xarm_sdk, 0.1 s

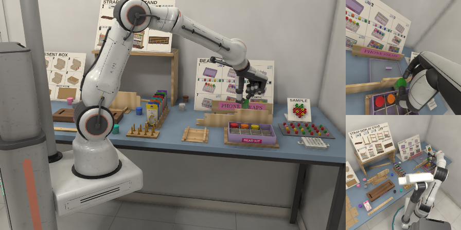R 741 -45 147, 12 6 -99, 98 17 13, 14, tips 23 41 154, 25 89 156, 9 63 92, -15 60 82, -31 59 74. Base. Camera -269 -928 543, 54 77 -34, 82 -57 1
arm.set_servo_cartesian([741.3, -44.9, 147.2, 172.4, -2.3, 100.2])
arm.set_gripper_position(85)
arm.move_thumb(23.4, 41.2, 154.4)
arm.move_index(25.0, 88.7, 156.4)
arm.move_middle(8.9, 63.4, 91.9)
arm.move_ring(-14.5, 59.7, 81.9)
arm.move_little(-30.9, 58.7, 74.4)
base.move(0.0, 0.0, 0.0)

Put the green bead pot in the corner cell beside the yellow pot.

arm.set_servo_cartesian([771.4, -87.8, 134.1, 171.5, -2.1, 96.2])
arm.set_gripper_position(0)
arm.move_thumb(23.5, 44.4, 153.3)
arm.move_index(25.8, 85.5, 154.9)
arm.move_middle(8.9, 63.5, 91.9)
arm.move_ring(-14.8, 60.0, 81.6)
arm.move_little(-30.3, 58.7, 74.5)
base.move(-0.1, 0.0, 0.0)
